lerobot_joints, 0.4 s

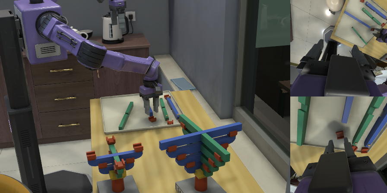R joints 50 77 105 103 -82 -81 -45, 432 -403 64, -1 0 -100, 99 11 -1, 35. L joints 131 7 71 90 102 97 -138, 422 -54 402, 0 0 -100, 0 -100 0, 94. Torso joints 805. Base. Camera -190 -1789 772, 36 85 -39, 91 -41 -4
{"right_j1.pos": 49.8, "right_j2.pos": 76.5, "right_j3.pos": 104.5, "right_j4.pos": 102.9, "right_j5.pos": -81.8, "right_j6.pos": -81.1, "right_j7.pos": -44.9, "right_grip.pos": 37, "left_j1.pos": 131.4, "left_j2.pos": 7.4, "left_j3.pos": 70.9, "left_j4.pos": 89.8, "left_j5.pos": 102.3, "left_j6.pos": 96.6, "left_j7.pos": -137.6, "left_grip.pos": 100, "t1.pos": 805.2, "forward.pos": 0.0, "left.pos": 0.0, "turn_left.pos": 0.0}

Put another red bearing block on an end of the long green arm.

{"right_j1.pos": 48.9, "right_j2.pos": 74.3, "right_j3.pos": 104.8, "right_j4.pos": 101.5, "right_j5.pos": -83.4, "right_j6.pos": -80.6, "right_j7.pos": -46.2, "right_grip.pos": 37, "left_j1.pos": 131.4, "left_j2.pos": 7.4, "left_j3.pos": 70.9, "left_j4.pos": 89.8, "left_j5.pos": 102.3, "left_j6.pos": 96.7, "left_j7.pos": -137.6, "left_grip.pos": 100, "t1.pos": 805.0, "forward.pos": 0.0, "left.pos": 0.0, "turn_left.pos": 0.0}
